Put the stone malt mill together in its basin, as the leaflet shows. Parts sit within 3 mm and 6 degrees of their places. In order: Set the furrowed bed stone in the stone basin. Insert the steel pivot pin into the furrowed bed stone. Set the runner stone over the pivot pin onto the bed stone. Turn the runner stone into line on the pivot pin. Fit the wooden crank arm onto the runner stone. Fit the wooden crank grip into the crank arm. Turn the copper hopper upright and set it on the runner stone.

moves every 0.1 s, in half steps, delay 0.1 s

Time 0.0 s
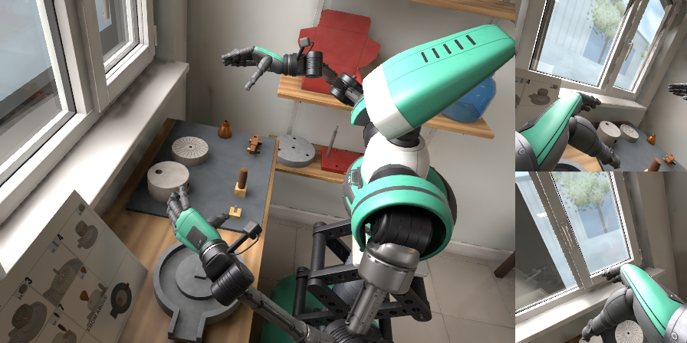C540 R503613486424545453437469572096t515488623i521606624m504606625r487607622l472604602e603643547 L491650391508536593592534479096t515512623i521394624m504394625r487393622l472396602e577691334

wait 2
Li501500500r500511501l500502501
Li502500500m501500500r500542494l502524507
Lm502500500r502564467l506554496
Lr503552448l507562468
Li501500500r502525456l504539454
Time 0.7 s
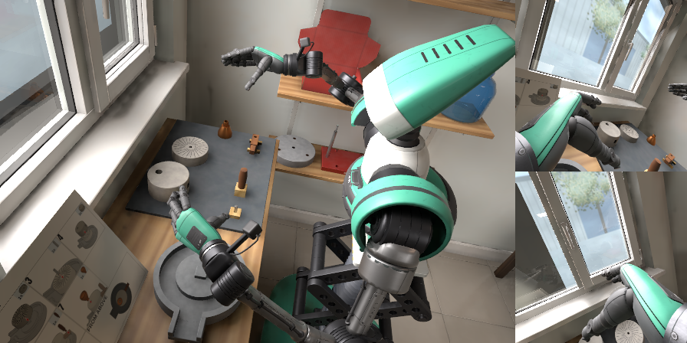C540 R503613486424545453437469572096t515488623i521606624m504606625r487607622l472604602e603643547 L491650391508536593592534479096t515512623i522395624m504394625r487421620l473410608e577691334

Ll502512463
Lr500500495l500499483
Lr500499495l501499494
Ll500500498
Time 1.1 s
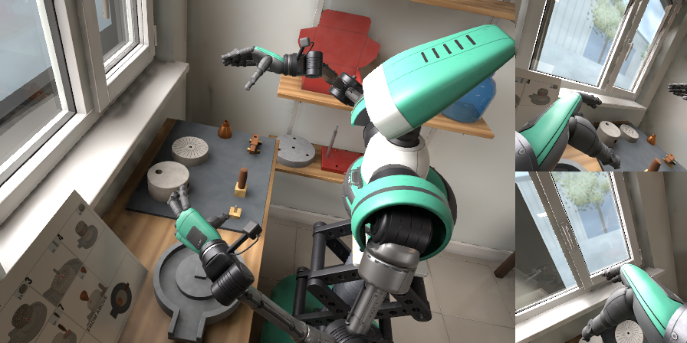C540 R503613486424545453437469572096t515488623i521606624m504606625r487607622l472604602e603643547 L491650391508536593592534479096t515512623i524395624m506394625r490461571l479461562e577691334

Ri501500500r500489501l500498501
Ri502500500m501500500r500458494l502476507
Rm502500500r502436467l506446496
Rm502500500r503448447l507438468
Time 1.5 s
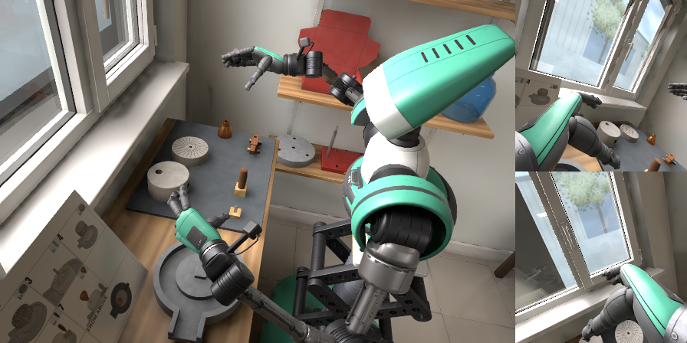C540 R503613486424545453437469572096t515488623i522605624m504606625r487591622l472598605e603643547 L491650391508536593592534479096t515512623i524395624m506394625r490460567l478461560e577691334

Ri501500500r502475456l504461454
Rl502488463
Rl500501483
Rr500501495l501501494
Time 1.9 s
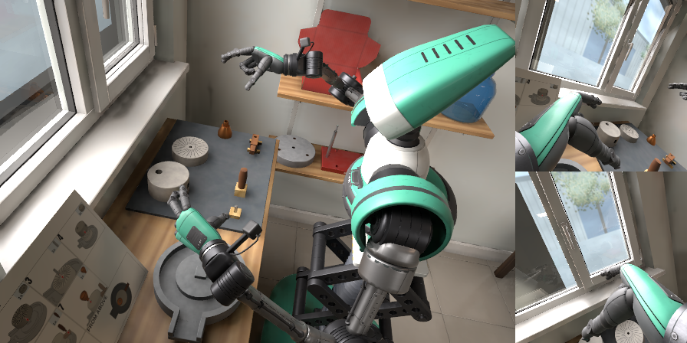C540 R503613486424545453437469572096t515488623i524605624m506606625r490539571l478538566e603643547 L491650391508536593592534479096t515512623i524395624m506394625r490460567l478461560e577691334

hold
Rr500500498 B500499500
Rr500500499 B500497501
B501496501
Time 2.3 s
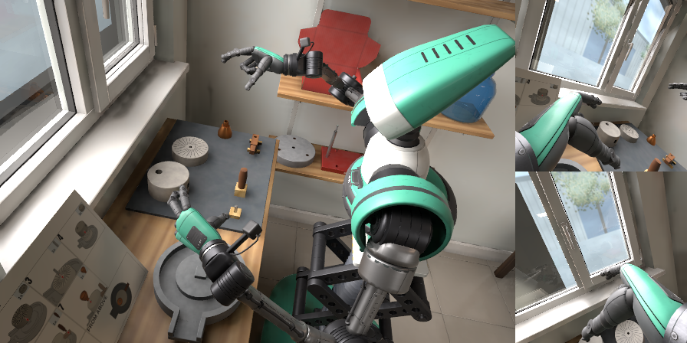C540 R503613486424545453437469572096t515488623i524605624m506606625r490540567l479539560e603643547 L491650391508536593592534479096t515512623i524395624m506394625r490460567l478461560e577691334

Rr500501499 B501495502
B501494502
B500492502
B501492502
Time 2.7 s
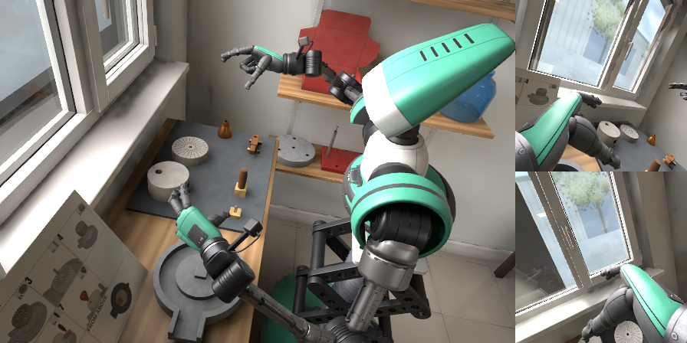C540 R502613488424545453437469571096t515488623i524605624m506606625r490540566l479539560e603643549 L491650392507536593592534480096t515512623i524395624m506394625r490460567l478461560e578691336

B501491503
B501490503
B501489503
B501489503
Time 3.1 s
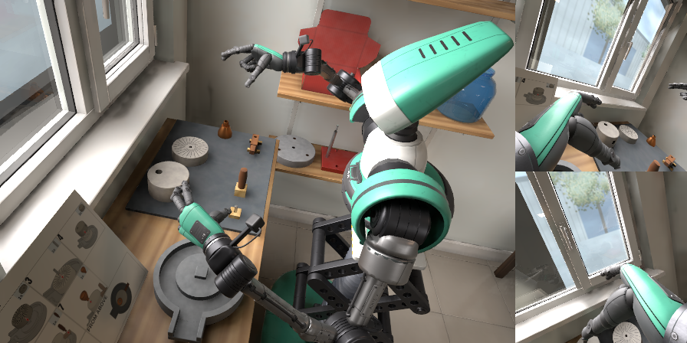C540 R502613491425545452437469571096t515488623i524605624m506606625r490540566l479539560e602643553 L492650395506536593592534480096t515512623i524395624m506394625r490460567l478461560e579691339

B501489503
B501489503
B502489504
B501489504
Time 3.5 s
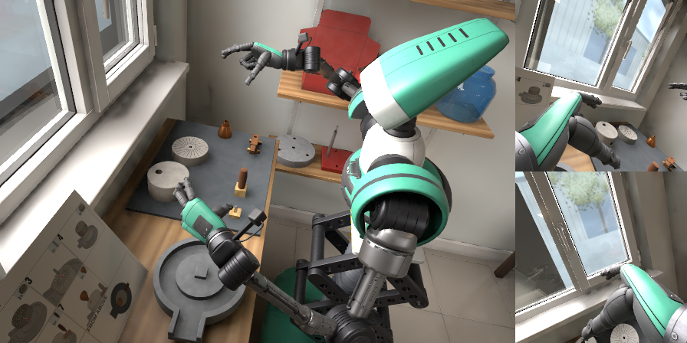C540 R502613494425545451436469570096t515488623i524605624m506606625r490540566l479539560e602643557 L493650398506536593592534481096t515512623i524395624m506394625r490460567l478461560e580691343

B501490503
B501491502
B501491502
B501491503
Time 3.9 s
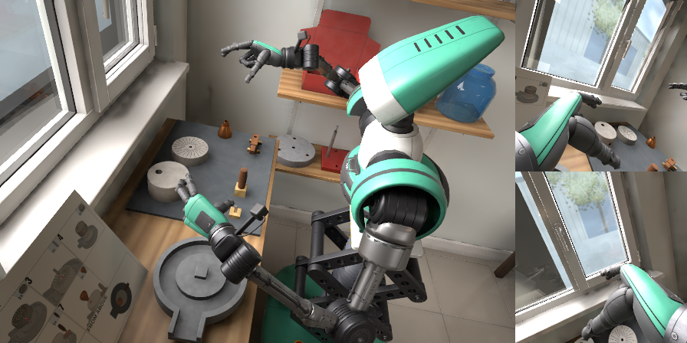C540 R502613498425545451435469570096t515488623i524605624m506606625r490540566l479539560e601643561 L493650402505536593592534482096t515512623i524395624m506394625r490460567l478461560e581691347

B501492503
B501494502
B500495501
B500496501
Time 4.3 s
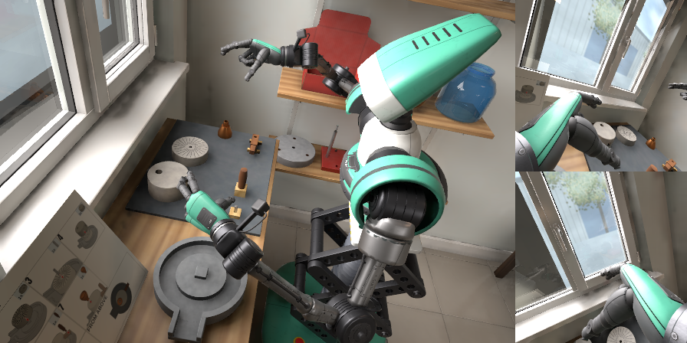C540 R502613500426545450435469569096t515488623i524605624m506606625r490540566l479539560e600643564 L494650404504537593592534482096t515512623i524395624m506394625r490460567l478461560e582691350

hold
hold
hold
B501499500
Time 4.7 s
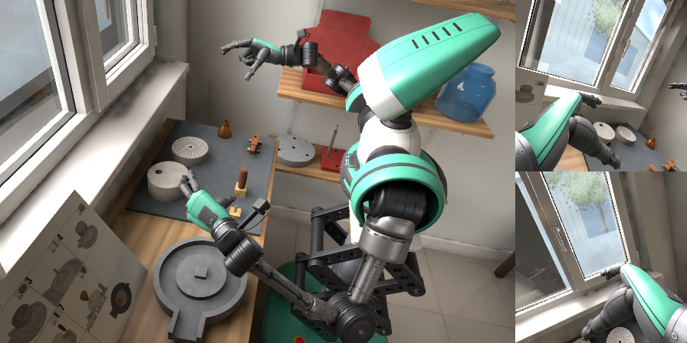C540 R502613501426545450435469569096t515488623i524605624m506606625r490540566l479539560e600643565 L494650405504537593592534483096t515512623i524395624m506394625r490460567l478461560e582691351

hold
B500499501
B500498501
hold
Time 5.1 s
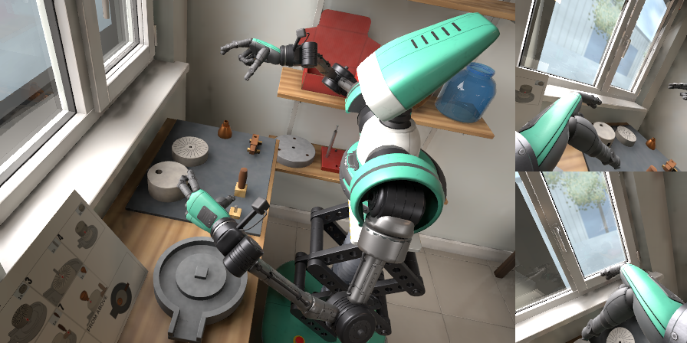C540 R501613501426545450435469569096t515488623i524605624m506606625r490540566l479539560e600643566 L494650405504537593592534483096t515512623i524395624m506394625r490460567l478461560e582691351

B500497500
B500497501
B500496501
B501497501
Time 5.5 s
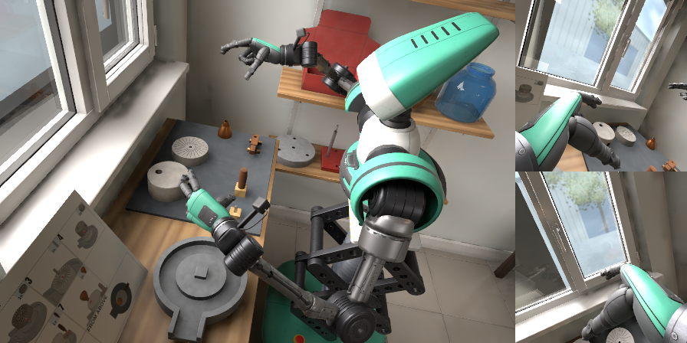C540 R502613502426545450435469569096t515488623i524605624m506606625r490540566l479539560e600643567 L494650406504536593592534483096t515512623i524395624m506394625r490460567l478461560e582691352

B501496501
B501496502
B500495502
B500495501
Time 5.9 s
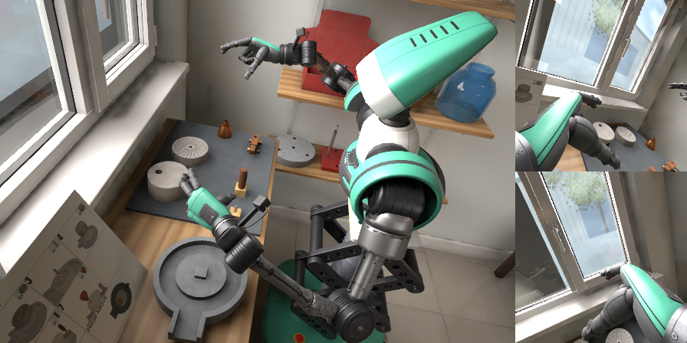C540 R501613503426545450434469569096t515488623i524605624m506606625r490540566l479539560e599643568 L494650407503536593592534483096t515512623i524395624m506394625r490460567l478461560e582691354

B500495501
B501495501
B501495502
B501494502
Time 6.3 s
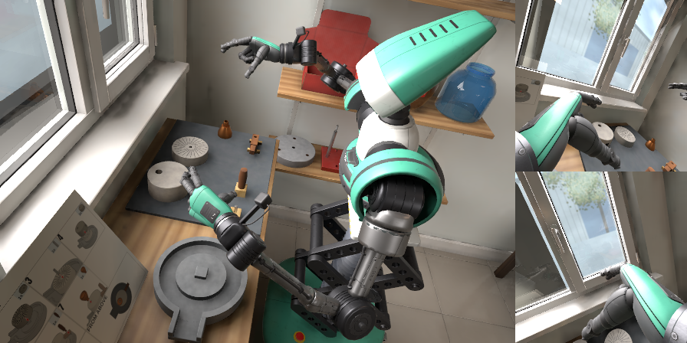C540 R502613505426545449434469568096t515488623i524605624m506606625r490540566l479539560e599643570 L495650408503536593592534484096t515512623i524395624m506394625r490460567l478461560e583691356

B500494502
B500494502
B501495502
B501494501
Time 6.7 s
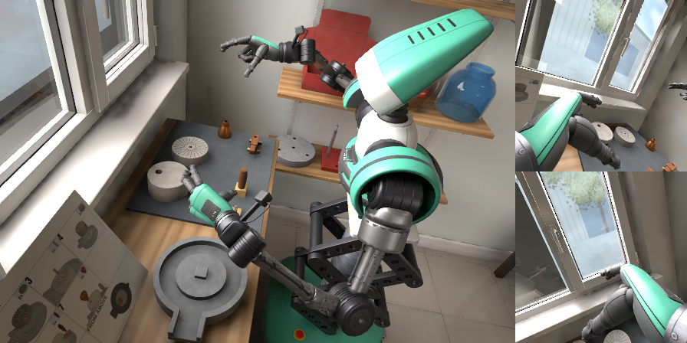C540 R501613506427545449434469568096t515488623i524605624m506606625r490540566l479539560e598643573 L495650410503536593593534484096t515512623i524395624m506394625r490460567l478461560e584691358

B501494501
B500494502
B501495502
B500495501
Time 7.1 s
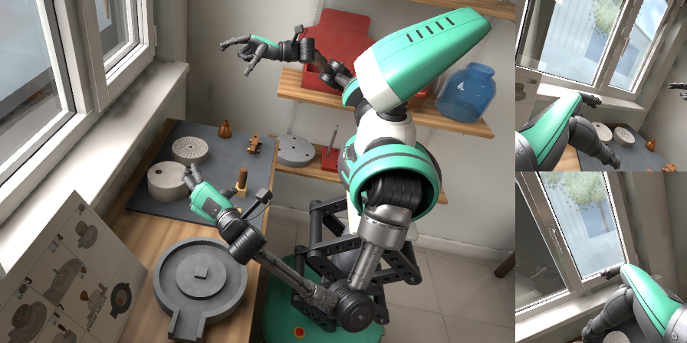C540 R501613508427545449433469568096t515488623i524605624m506606625r490540566l479539560e598643575 L495650412502536593593534484096t515512623i524395624m506394625r490460567l478461560e584691360

B501495501
B500495502
B501495502
B500495501
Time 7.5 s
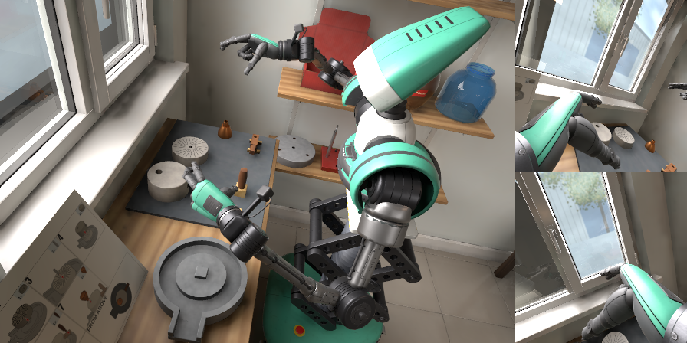C540 R501613510427545448433469567096t515488623i524605624m506606625r490540566l479539560e597643577 L495650413502536593593534485096t515512623i524395624m506394625r490460567l478461560e584691362

B501496501
B500496501
B501496501
R500500500 B500497501
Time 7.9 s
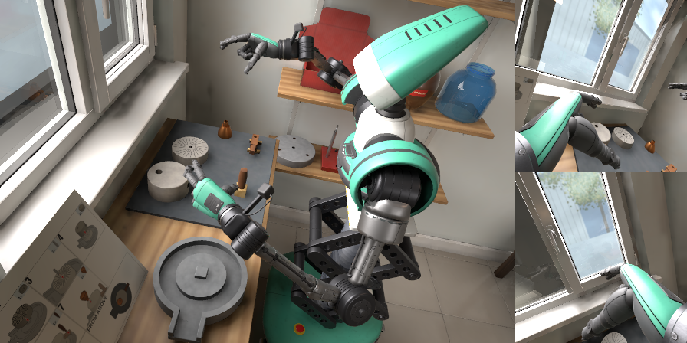C540 R501613511427545448433469567096t515488623i524605624m506606625r490540566l479539560e597643579 L495650415501536593593534485096t515512623i524395624m506394625r490460567l478461560e585691364

B500497501
hold
B501498501
B501499501
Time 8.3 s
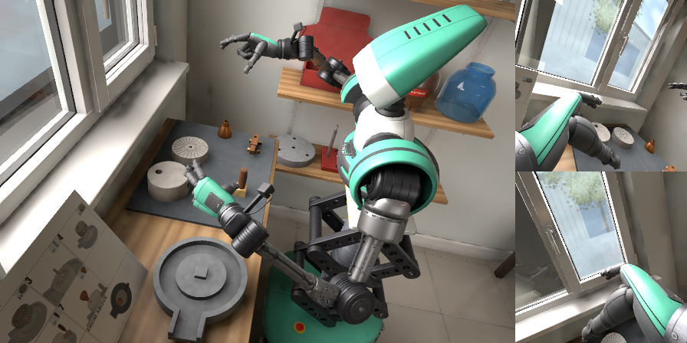C540 R501613512427545448433469567096t515488623i524605624m506606625r490540566l479539560e597643580 L496650416501536593593534485096t515512623i524395624m506394625r490460567l478461560e585691365

B500498501
hold
hold
hold
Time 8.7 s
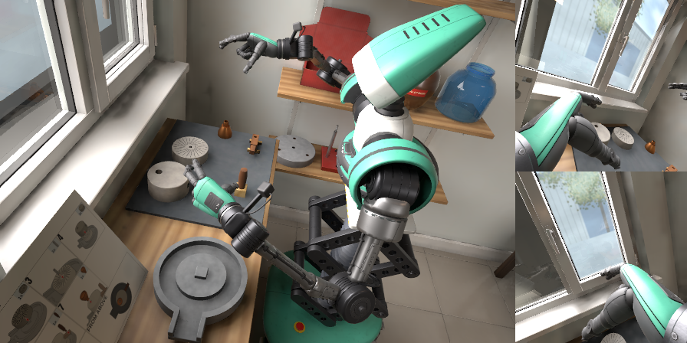C540 R500613512428545448432469567096t515488623i524605624m506606625r490540566l479539560e596643580 L495650416501536593593534486096t515512623i524395624m506394625r490460567l478461560e585691365

hold
hold
hold
hold
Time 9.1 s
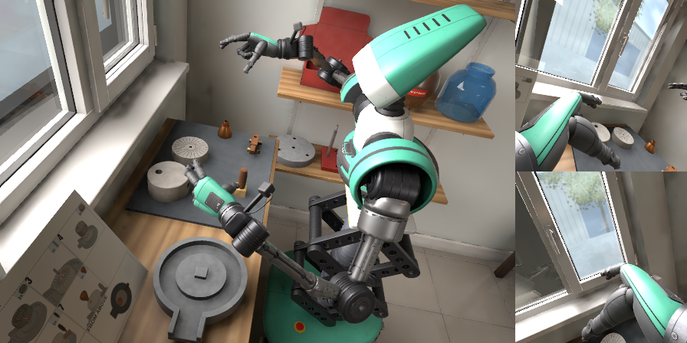C540 R500613512428545448432469567096t515488623i524605624m506606625r490540566l479539560e596643580 L496650416501536593593534486096t515512623i524395624m506394625r490460567l478461560e585691365

R488482505494500490500t500504501i500493501m500496500 L496490522500492491500t500496501i500507501m500504500
R476468513487502478500t500509501i500488501m500491500 L489480548498484481500t500491501i500512501m500509500
R462482517478502464500t500511501i500486501m500488500 L481476578499476470500t500489501i500514501m500512500
R455514518474502458500t500512500i500488500m500488500 L477480596499470462500t500488500i500512500m500512500e447484498
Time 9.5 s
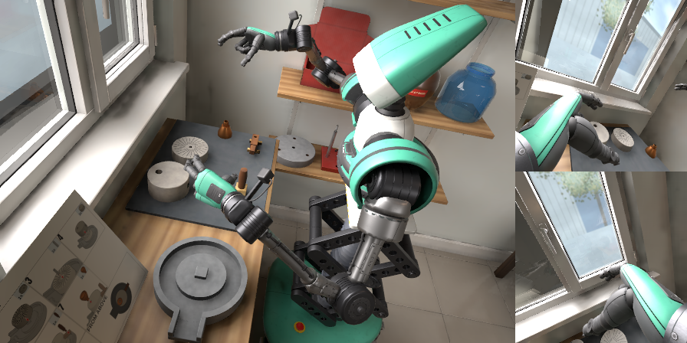C540 R498609514432549445430480569089t515494624i524596626m506600625r490540566l479539560e590643579 L494648423498537593596526492089t515506624i524404626m506400625r490460566l478461560e584690364

R455554518474500458500t500511500i500496500m500489500 L476496606499468457500t500489500i500504500m500511500e432490520
R460586518479500462500t500506500i500497500m500495500 L475510608498466459500t500494500i500503500m500505500e427496544
R462606519479502465500i500500499m501500500 L476528606498466459500i500500499m501500500
R464606518481502466500t500506500i500496500m500499500r500500499l500500499 L477536605500466460500t500494500i500504500m500501500r500500499l501500499
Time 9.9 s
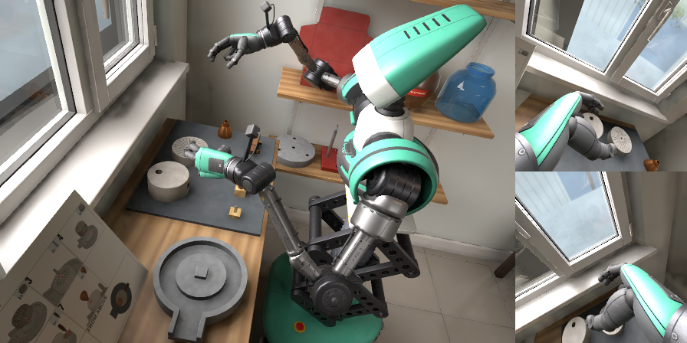C540 R489622517447556436430513570068t515505624i524588626m506589625r490540566l479539560e582645575 L488649444488540591599497514068t515495624i524412626m506411625r490460566l478461560e572688367

R466608514482502469500t500501500i500499500m500498500l500499500 L476544602500466460500t500499500i500501500m500502500
R469608513483502471500t500504500i500498500m500497500 L477546600497466461500t500496500i500502500m500503500
R473610513486502475500t500498500i500501500l500500501 L478550598496468462500t500502500i500499500e451492594
R477610511487502478500e507524495 L479556595498470463500e449478571
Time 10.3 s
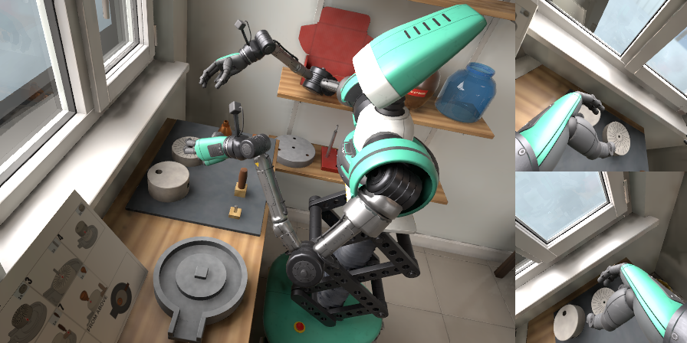C540 R482644520459558429436537567063t515508624i524586625m506587625r490540566l479539559e583651573 L483658464479545587588470537063t515491624i524414625m506413625r490460566l479461559e559689385

R502498501500500500500 L502498501500500500500e500500500
hold
Rr500500501
hold
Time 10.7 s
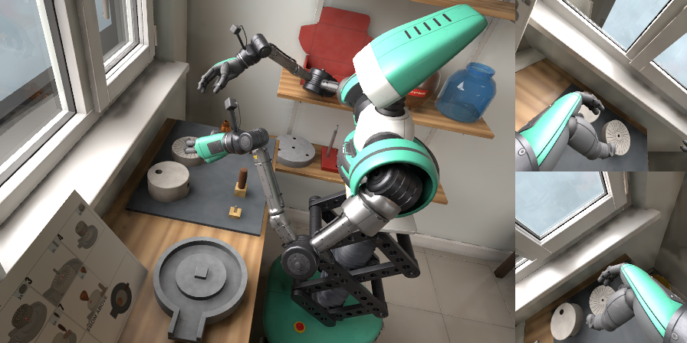C540 R482646520460558429437538567065t515507624i524587625m506587625r490540566l479539560e583652573 L483660467478546586586467540065t515493624i524413625m506413625r490460566l479461559e557688390

hold
hold
R500492500 L501492498e508500511
R503476499e496498487 L501476498e518492531
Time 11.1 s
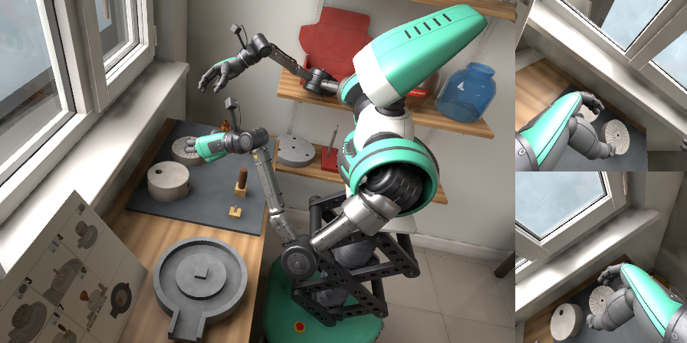C540 R482646520460558429437538567065t515507624i524587625m506587625r490540566l478539560e583652573 L483659467478546586586467540065t515493624i524413625m506413625r490460566l479461559e557688390

R503456499501500503500e494490477 L502456501501500503500e525476544
R504446500e493482474 L502444501e525464548
R503444499500500500500e491476473 L503444499e522458549
R501454498e493476474 L501452498e521458542
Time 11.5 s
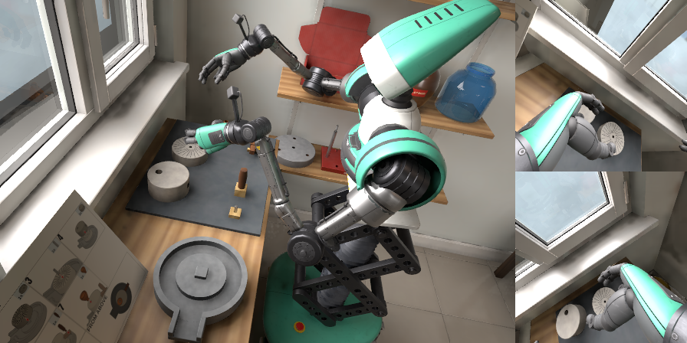C540 R482638520459557429436537567065t515507624i524587625m506587625r490540566l478539560e582650569 L483651467477545586586468539065t515493624i524413625m506413625r490460566l479461559e561684398

R498462499e495476475 L498462499e523460538
R497474501e499482475 L497474501498500499500e529464537
R497490501e501494476 Le530476535
Re499502484
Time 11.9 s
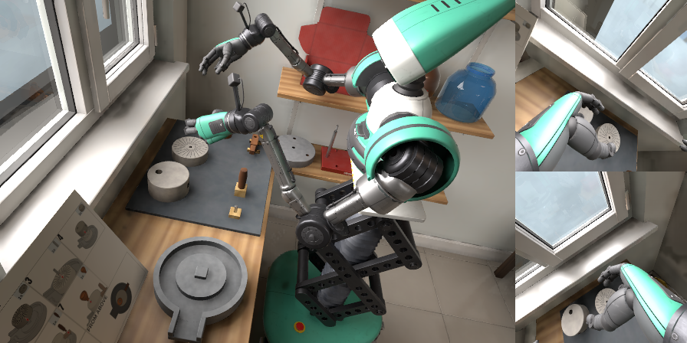C540 R482629520460558429436538567065t515507624i524587625m506587625r490540566l478539560e580645564 L482643467478546586586468539065t515493624i524413625m506413625r490460566l479461559e566676406

R498504499501500498500 L500504500
hold
hold
hold
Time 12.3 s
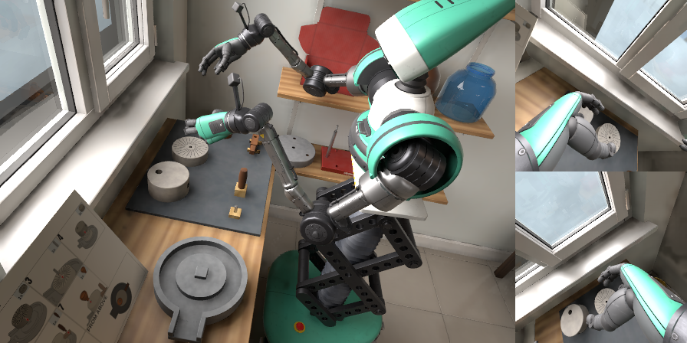C540 R482630520460558429436538567065t515507624i524587625m506587625r490540566l478539560e580646562 L482643467478546586586468539065t515493624i524413625m506413625r490460566l479461559e568674409

B499507496
B498520489
B498534481
L498500486503500499500 B498543476
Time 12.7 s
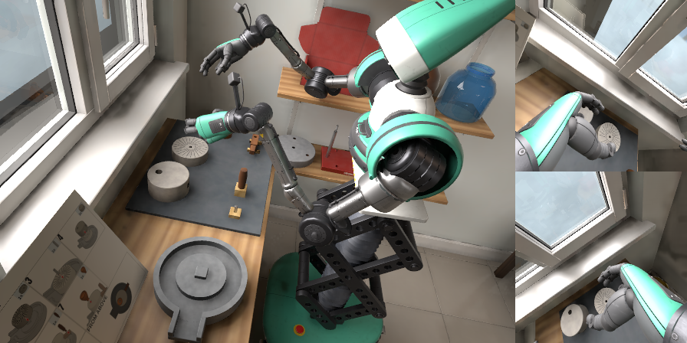C540 R483630520459558429438539568065t515507624i524587625m506587625r490540566l478539560e582646559 L483643466480547586587468538065t515493624i524413625m506413625r490460566l479461559e567674406

L497500487 B497546475
R500498496 B497540478
B498528484
B499513492
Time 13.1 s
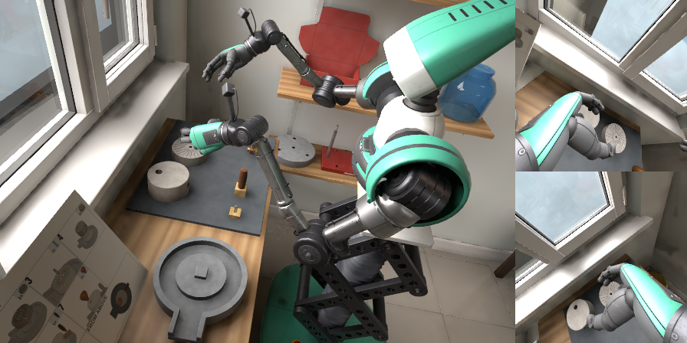C540 R486629508454559433442538572065t515507624i524587625m506587625r490540566l478539560e587646544 L482643455485545588589467532065t515493624i524413625m506413625r490460566l479461559e563674392

hold
hold
hold
hold
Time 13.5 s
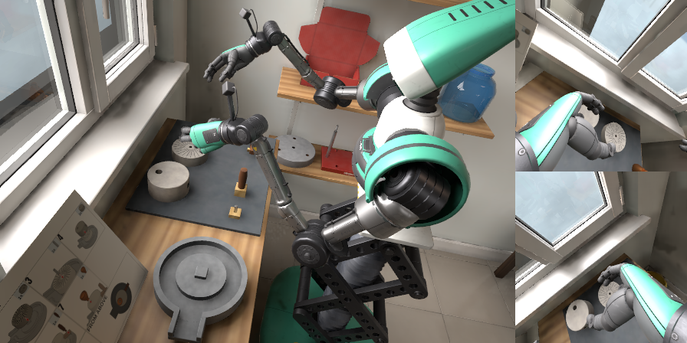C540 R487630510453558433443538573065t515507624i524587625m506587625r490540566l478539560e588646541 L482643457486546588589468531065t515493624i524413625m506413625r490460566l479461559e562674390

hold
hold
hold
hold
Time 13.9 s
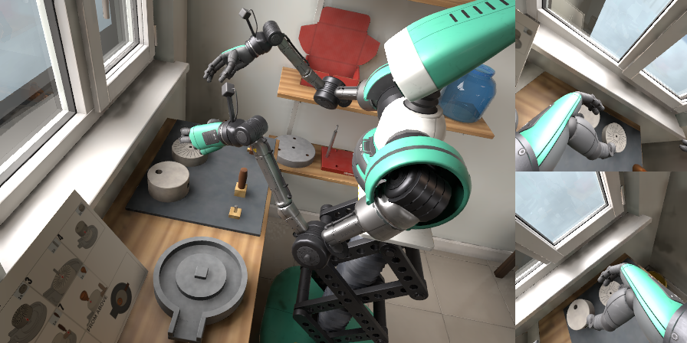C540 R487630508454558433443538573065t515507624i524587625m506587625r490540566l478539560e588646541 L482643455486546588589467531065t515493624i524413625m506413625r490460566l479461559e562674390

hold
hold
R480504513499498497500 L497488519501492494500e480488508
R460514531497496496500 L496480543499484488500e462474514
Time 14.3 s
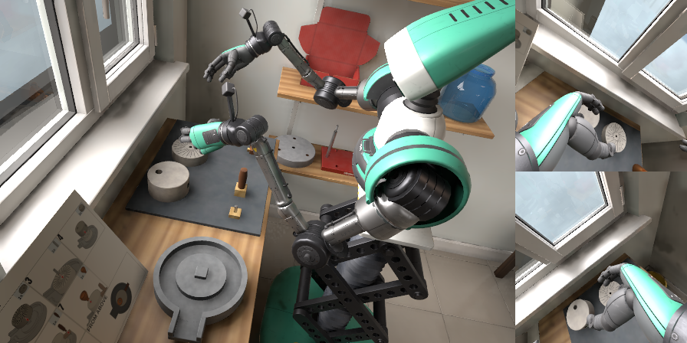C540 R486630509454558433443538573065t515507624i524587625m506587625r490540566l478539560e588646541 L482643456486546588589467531065t515493624i524413625m506413625r490460566l479461559e562674390

R437530549496494494500 L496496567498476481500e453466514
R428546560495492493500 L494526580498470477500e453464513
R433564558496492491500 L492554579500468478500e459468506
R445582551496490489500 L492568570499472479500e464472504
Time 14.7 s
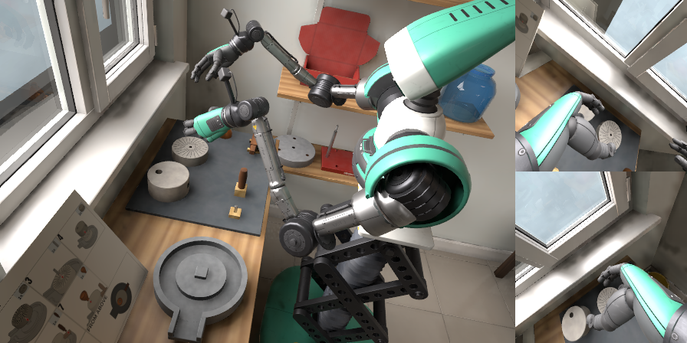C540 R474637519460558429441543568065t515507624i524587625m506587625r490540566l478539560e582643539 L480645470477549584577456547065t515493624i524413625m506413625r490460566l479461559e553668393

R460594540495490488500 L494578562500474482500e468472502
R473604531494490490500 L495582560500476482500e471472508
R488610523494490490500 L494586553499478484500e486480520
R504614515496492491500 L496588549500482487500e489482521
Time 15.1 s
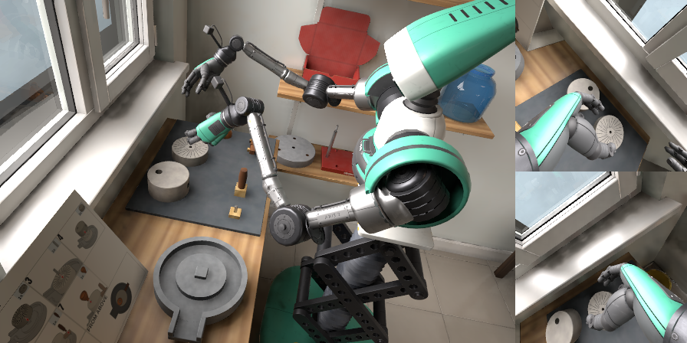C540 R466657526471558424439551561065t515507624i524587625m506587625r490540566l478539560e577643534 L478661482468553579560448560065t515493624i524413625m506413625r490460566l479461559e546662394

R518610504496492491500 L498592544500484487500e484478514
R530602493497492492500 L497590537501486489500e479474510
R533584487498494495500 L498578526500490491500e484478510
R528562489498496495500 L499558520501492494500e490482511
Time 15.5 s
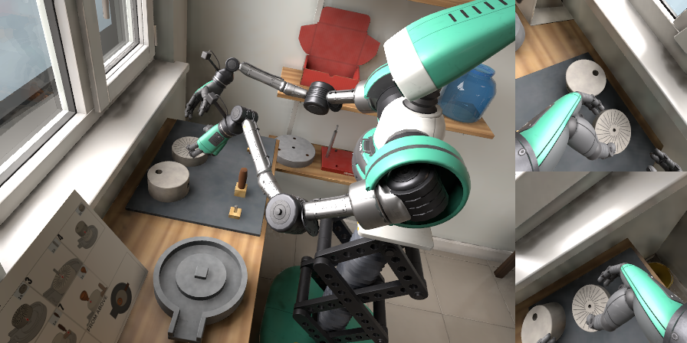C540 R471679526480557420439556556065t515507624i524587625m506587625r490540566l478539560e578648532 L477680491463556574549443567065t515493624i524413625m506413625r490460566l479461559e543658398

R517532493 L502532510e495490506
L501510503
hold
L500498500
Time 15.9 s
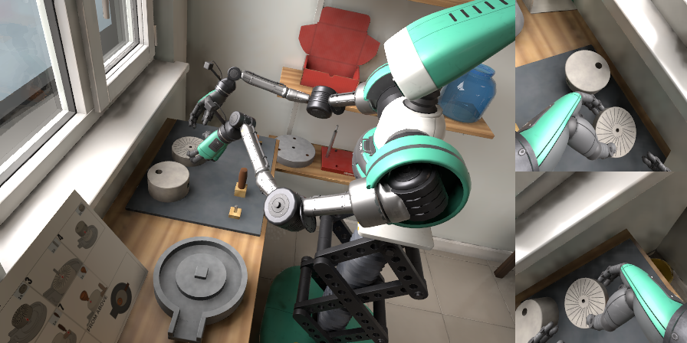C540 R474685525481556419439558555065t515507624i524587625m506587625r490540566l478539560e581651532 L477686492462556574546442568065t515493624i524413625m506413625r490460566l479461559e542655399

R500504500 L502502501
R501522498 L501520503e498498499
R500542496 L501540503e495496497
R500552491 L499550506e497498501
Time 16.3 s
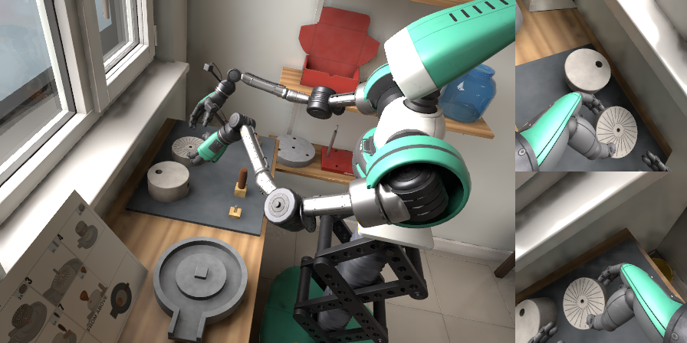C540 R474686525482556420439558555065t515507624i524587625m506587625r490540566l478539560e581652532 L477688493462556574546442568065t515493624i524413625m506413625r490460566l479461559e542655399

R500550491 L500550509e499496506
R503536486 L500536513e498492513
R504520482 L501516516e496486516
R503506477 L504502520e497484519
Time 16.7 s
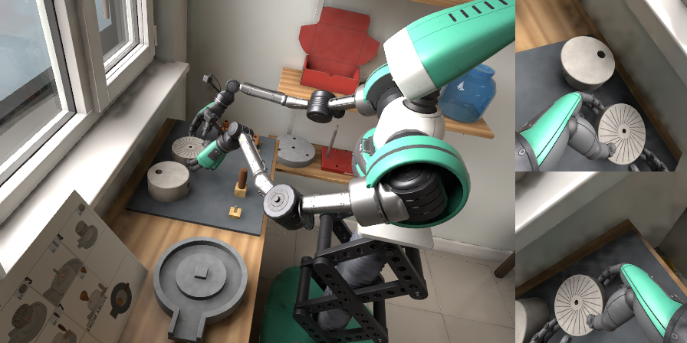C540 R474697523482556419440558554065t515507624i524587625m506587625r490540566l478539560e581654529 L477698495462556574546442568065t515493624i524413625m506413625r490460566l479461559e541654400

R502502474 L504494522e496482521
R502502470 L507490526e497482523
R500504464 L507490530i500504500e497482523
R498504463i500495501m500496501 L506490532i500507501m500506500e496482521
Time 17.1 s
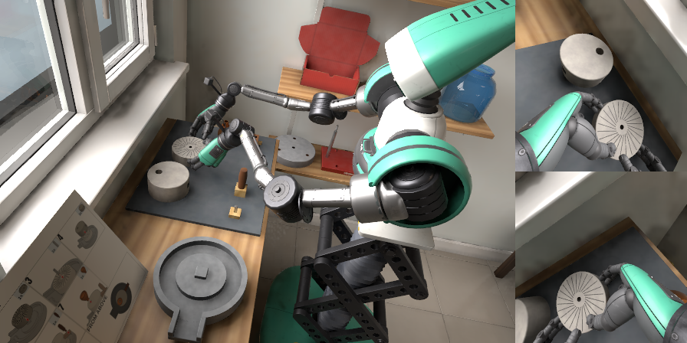C540 R474697520480557421440557556069t515507624i523591625m506590625r490540566l478539560e583656529 L478697497461557572545443569070t515493624i524408625m506408625r490460566l479461559e541651404

R497506465i501492501m500493501 L505490530i500511501m500509500e496484516
R496504469i501490501m501491501 L504490527i500514502m500513501e495486511
R495502470i501488501m501489501 L502488523i500517501m500516500e495486506
R494496472i501487501m501488501 L503484521i500520501m500518500e493488501
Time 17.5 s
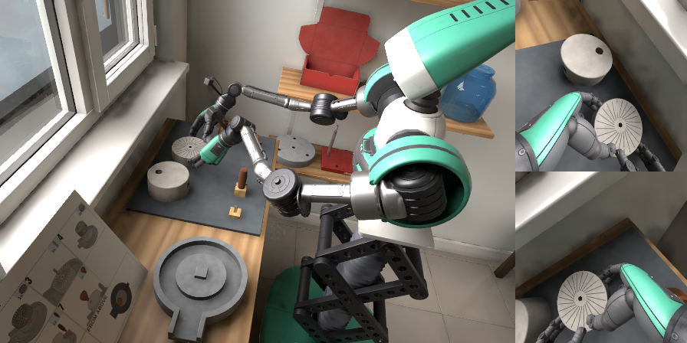C540 R474696519479559422441556558073t515506624i523594625m506594625r490540566l478539560e584657529 L478696499460559571543444571076t515494624i523402624m506403625r490460566l479461559e539648406

R496488473i501485501m501486501 L504476520i500522501m500520500e490484497
R497476474i501484501m501484500 L506464519i501523501m501521500e485478495
R499462475i501482501m501482499 L507454517i501523500m501521499e479470492
R501450476i501479500m501480498 L507448517i501522500m501521498e479468494
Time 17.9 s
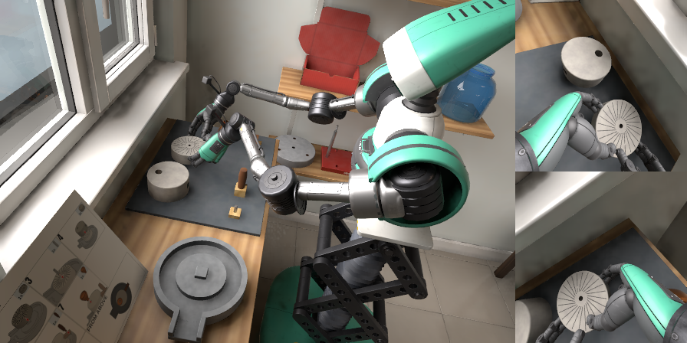C540 R473695519480559422442557558075t515506624i523596625m506596626r490540566l478539560e583656529 L477693498460559570543444571071t515494624i523408625m505408626r490460566l479461559e537645405

R502448474i501477500m501478498 L507448517i500521499m501520498e485474495
R502462474i501476500m501477497 L508462520m501519498
Ri501475500m501477497 L507478521i500519499
Ri500475499m501476497 Lm502517497
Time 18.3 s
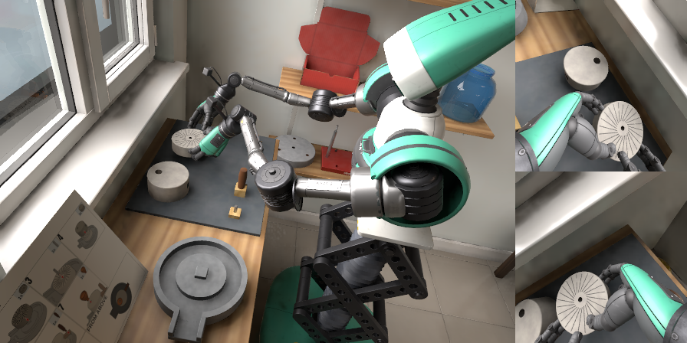C540 R474688520479559422442557558072t515506624i524593625m506593626r490540566l478539560e583654531 L478687497460559570543444571065t515494624i524413625m505413626r490460566l479461559e534640403

Ri500475499m501476497
Ri500475499
Rm500477496 Li499517499
Ri499476498m500477496
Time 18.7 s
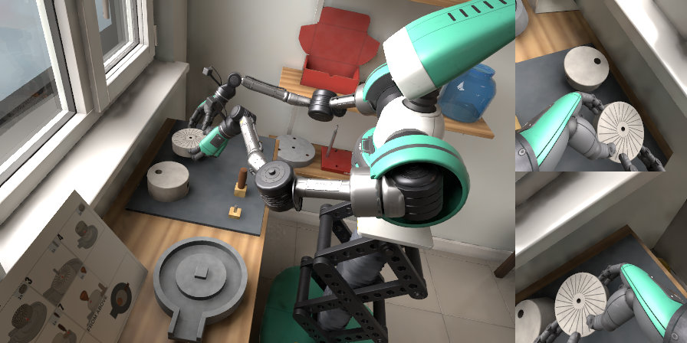C540 R474688521479559422442557558068t515506624i525588625m507589626r490540566l478539560e583654531 L477687497460559570542444571064t515493624i525414625m506414625r490460566l479461559e534640402

Lm501516498
Ri499477498
hold
R502486461 L509482522m501515498
